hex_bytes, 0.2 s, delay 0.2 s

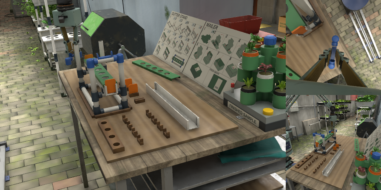R -402 483 1720, 0 100 1, -95 0 31, 20. Base. Camera 628, -3 39 92, 100 7 0

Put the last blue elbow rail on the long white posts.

87C6E76998017FD9E2FFF800800800
